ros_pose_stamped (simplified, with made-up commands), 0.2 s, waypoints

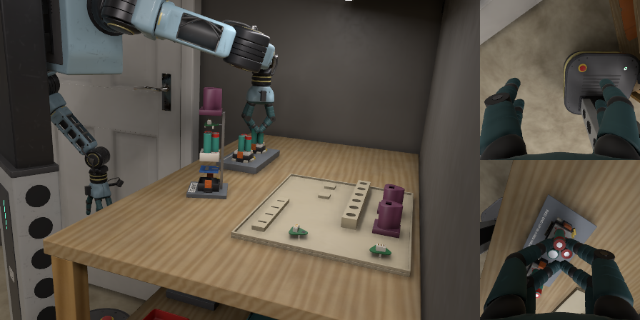R 526 -186 958, -1 0 -100, 86 -51 -1, 13, tips 19 -15 131, 19 14 131, -19 6 127, -19 -6 128. L 182 249 588, 0 0 -100, 0 -100 0, 112, tips 19 66 131, 19 -66 131, -19 -66 131, -19 66 131. Base. Camera -372 -1151 1224, 63 73 -27, 77 -64 5
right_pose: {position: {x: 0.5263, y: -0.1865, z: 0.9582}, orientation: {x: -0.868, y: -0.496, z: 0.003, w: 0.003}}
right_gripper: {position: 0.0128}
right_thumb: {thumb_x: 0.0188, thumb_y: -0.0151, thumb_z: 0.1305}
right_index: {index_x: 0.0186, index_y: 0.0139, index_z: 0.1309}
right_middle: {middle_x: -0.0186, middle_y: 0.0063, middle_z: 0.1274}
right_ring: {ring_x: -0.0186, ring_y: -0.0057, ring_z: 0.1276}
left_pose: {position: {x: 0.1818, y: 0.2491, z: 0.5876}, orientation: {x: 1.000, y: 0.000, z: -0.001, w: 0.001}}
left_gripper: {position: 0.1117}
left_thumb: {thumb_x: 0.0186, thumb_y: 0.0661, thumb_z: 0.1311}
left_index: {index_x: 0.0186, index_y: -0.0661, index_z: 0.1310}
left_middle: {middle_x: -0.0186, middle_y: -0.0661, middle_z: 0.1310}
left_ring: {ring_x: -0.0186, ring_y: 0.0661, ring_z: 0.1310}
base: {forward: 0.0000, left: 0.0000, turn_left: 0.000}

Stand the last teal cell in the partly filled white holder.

right_pose: {position: {x: 0.5263, y: -0.1856, z: 0.9550}, orientation: {x: -0.870, y: -0.492, z: -0.001, w: -0.003}}
right_gripper: {position: 0.0005}
right_thumb: {thumb_x: 0.0188, thumb_y: -0.0091, thumb_z: 0.1285}
right_index: {index_x: 0.0186, index_y: 0.0049, index_z: 0.1274}
right_middle: {middle_x: -0.0186, middle_y: 0.0028, middle_z: 0.1259}
right_ring: {ring_x: -0.0186, ring_y: -0.0022, ring_z: 0.1261}
left_pose: {position: {x: 0.1818, y: 0.2490, z: 0.5876}, orientation: {x: 1.000, y: 0.000, z: 0.000, w: 0.000}}
base: {forward: 0.0002, left: 0.0001, turn_left: 0.001}
